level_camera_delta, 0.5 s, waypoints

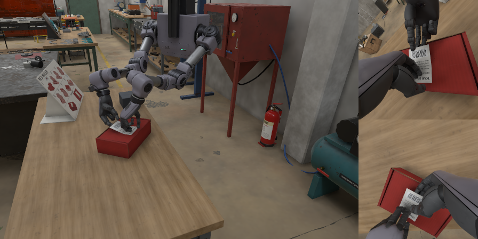R -303 554 1065, 73 46 -51, -49 87 10, 30, tips 15 24 125, 22 70 126, 5 69 124, -11 40 66, -27 38 59. L -210 572 1039, 24 97 5, 95 -24 21, 24, tips 15 -27 124, 22 -66 125, 5 -67 125, -11 -40 66, -27 -37 60. Base. Camera 1447, 1 45 89, 100 -1 0

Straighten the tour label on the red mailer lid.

R489501504500501500502t500499500i500500500m500503501r500500500l500500500 L502512503501499498515t500500500i502477502m500491503r500500499l500500500 B500500500
